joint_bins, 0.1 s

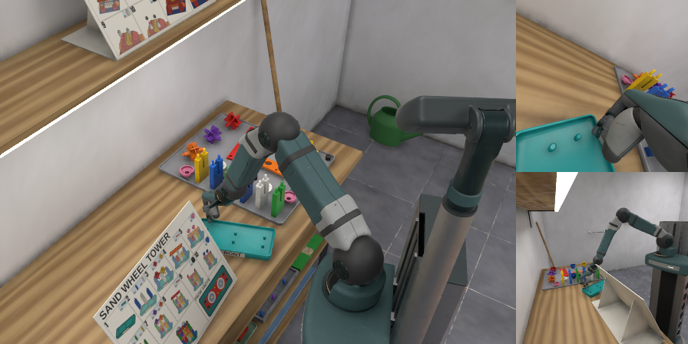R joints 39 53 103 -10 11, 526 -344 31, 4 11 -99, 68 -74 -6, 0, tips 21 44 80, 19 40 121, 6 44 74. Torso joints 674. Base. Camera 115 839 1332, 16 -73 -66, -97 -24 3

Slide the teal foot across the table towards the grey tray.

130 129 126 127 121 0 128 128 128 128 128 128 128 128 128 128 128 128 128
